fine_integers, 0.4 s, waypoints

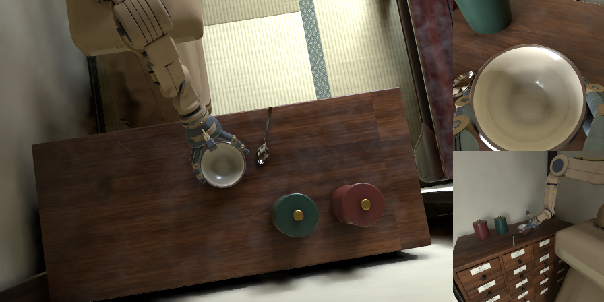R 476 174 37, 73 30 -61, 38 -92 0, 97, tips 0 -60 123, 10 54 123, -10 49 124. Camera 568 162 1118, -11 3 -99, 16 99 1
47629,17352,3698,-26240,-5238,-12931,9731,0,-6050,12321,967,5367,12318,-967,4876,12384

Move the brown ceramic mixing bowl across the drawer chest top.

47618,17341,3737,-26242,-5235,-12933,10384,0,-6309,12274,967,5800,12373,-967,5256,12463
